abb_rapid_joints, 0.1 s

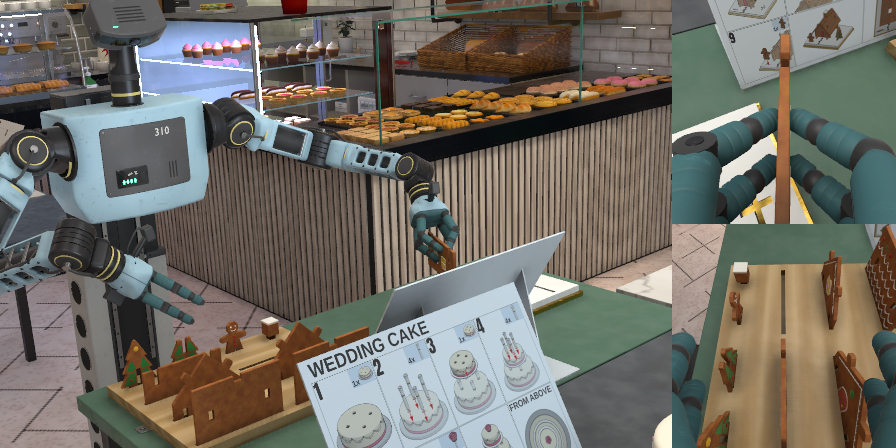R joints 25 44 -20 106 96 -85 33, 451 -140 179, 0 77 -64, 100 0 0, 112, tips 19 -66 131, 19 66 131, -19 66 131, -19 -66 131. L joints -21 66 20 95 97 -47 49, 514 463 136, 69 -32 -64, -42 -91 0, 1, tips 19 9 130, 19 -9 131, -19 -9 131, -19 9 131. Torso joints 715. Base. Camera 1824 -823 736, -76 59 -28, 62 78 -5
T_ROB_R: MoveAbsJ [25.2,44.4,-19.8,105.7,95.7,-84.5,33.1], vmax, fine, tool0;
T_ROB_R: g_MoveTo 111.7;
T_ROB_R: Set_thumb [18.6,-65.9,131.1];
T_ROB_R: Set_index [18.6,65.8,131.2];
T_ROB_R: Set_middle [-18.6,65.8,131.2];
T_ROB_R: Set_ring [-18.6,-65.9,131.1];
T_ROB_L: MoveAbsJ [-21.1,65.9,19.6,95.0,97.4,-46.6,49.4], vmax, fine, tool0;
T_ROB_L: g_MoveTo 1.2;
T_ROB_L: Set_thumb [18.6,8.7,130.2];
T_ROB_L: Set_index [18.6,-8.8,130.8];
T_ROB_L: Set_middle [-18.6,-8.7,130.7];
T_ROB_L: Set_ring [-18.6,8.8,130.6];
Set_torso [714.7];
Set_base [0.0,0.0,0.0];

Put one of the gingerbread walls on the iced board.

T_ROB_R: MoveAbsJ [25.3,44.4,-19.8,105.7,95.7,-84.6,33.2], vmax, fine, tool0;
T_ROB_R: Set_thumb [18.6,-65.8,131.2];
T_ROB_R: Set_index [18.6,65.7,131.2];
T_ROB_R: Set_middle [-18.6,65.7,131.2];
T_ROB_R: Set_ring [-18.6,-65.7,131.2];
T_ROB_L: MoveAbsJ [-16.9,67.0,14.4,85.1,94.9,-40.0,53.7], vmax, fine, tool0;
T_ROB_L: g_MoveTo 0.0;
T_ROB_L: Set_thumb [18.6,-2.4,124.8];
T_ROB_L: Set_index [18.6,9.7,120.9];
T_ROB_L: Set_middle [-18.6,9.3,120.9];
T_ROB_L: Set_ring [-18.6,-9.2,121.2];
